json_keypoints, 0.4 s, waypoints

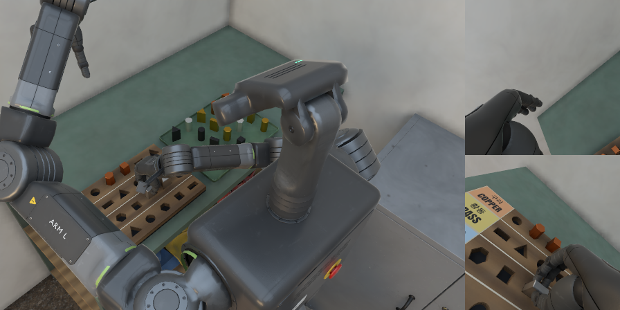R 436 -19 54, 0 0 -100, 99 12 0, 8, tips 15 35 124, 24 58 125, 6 57 125, -10 43 56, -22 42 51. L 565 51 454, 0 0 -100, -100 0 0, 96, tips 15 12 123, 21 -106 124, 4 -106 125, -13 -107 122, -28 -104 102. Base. Camera -172 323 992, 44 -49 -75, -69 -72 7
{"right": {"points": [436.2, -19.0, 174.5, 422.6, -20.9, 54.5, 450.2, -17.7, 54.5], "thumb": [15.3, 34.7, 124.0], "index": [23.9, 57.8, 124.9], "middle": [6.4, 57.1, 125.4], "ring": [-10.4, 43.3, 55.7], "little": [-21.9, 41.7, 50.8]}, "left": {"points": [565.5, 50.9, 574.1, 507.4, 50.8, 454.1, 623.4, 50.7, 454.0], "thumb": [15.1, 12.0, 123.1], "index": [21.1, -105.7, 124.2], "middle": [4.0, -106.2, 125.3], "ring": [-12.5, -106.9, 121.5], "little": [-28.1, -104.4, 102.2]}, "base": [0.0, 0.0, 0.000]}

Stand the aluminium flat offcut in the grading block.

{"right": {"points": [437.0, -19.4, 176.2, 420.2, -21.6, 56.2, 454.1, -17.7, 56.2], "thumb": [15.5, 31.0, 124.1], "index": [24.4, 61.5, 125.0], "middle": [7.1, 60.9, 125.6], "ring": [-10.6, 43.6, 55.5], "little": [-21.4, 41.7, 50.8]}, "left": {"points": [565.5, 50.6, 574.1, 507.4, 50.6, 454.2, 623.4, 50.6, 454.1]}, "base": [-0.1, -0.1, 0.000]}
